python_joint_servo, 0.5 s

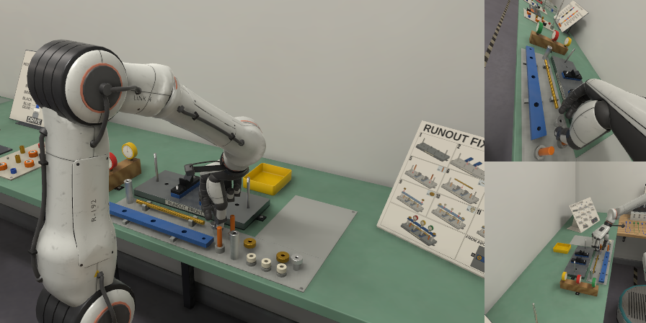R joints 8 1 124 33 51 -102, 530 62 31, -1 0 -100, 65 76 -1, 32, tips 22 40 177, 34 93 178, 8 93 178, -14 57 94, -30 55 84. Torso joints 373. Base. Camera -307 -487 651, 79 45 -42, 49 -87 0
arm.servo_j([0.134, 0.018, 2.159, 0.578, 0.897, -1.785])
arm.gripper.move(0.032)
arm.move_thumb(0.022, 0.040, 0.177)
arm.move_index(0.034, 0.093, 0.178)
arm.move_middle(0.008, 0.093, 0.178)
arm.move_ring(-0.014, 0.057, 0.094)
arm.move_little(-0.030, 0.055, 0.084)
torso.move(0.373)
base.move(0.000, 0.000, 0.000)

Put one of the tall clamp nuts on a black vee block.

arm.servo_j([0.136, 0.036, 2.176, 0.617, 0.867, -1.820])
arm.move_thumb(0.022, 0.039, 0.177)
arm.move_index(0.033, 0.094, 0.178)
